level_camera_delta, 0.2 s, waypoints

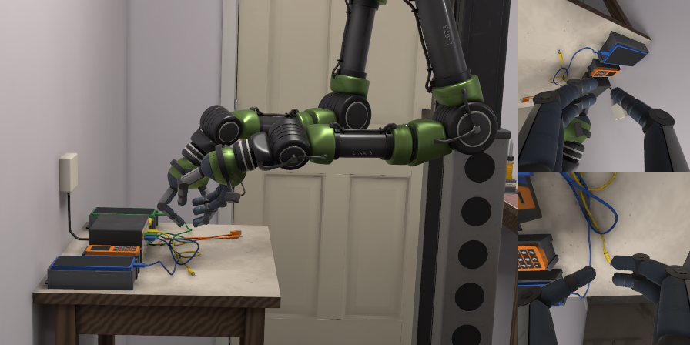R -142 430 1720, 2 100 -8, 99 -1 10, 18, tips 0 -18 130, 12 17 131, -12 17 130. L -122 335 1542, -58 70 42, -80 -37 -48, 17, tips 0 17 146, 12 -16 147, -12 -17 147. Base. Camera 1347, 1 17 98, 100 -3 0

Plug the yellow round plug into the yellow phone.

R508523470506470511501t500500500i500500500m500500500 L500500500500500500499t500500500i500500500m500500500 B500500500
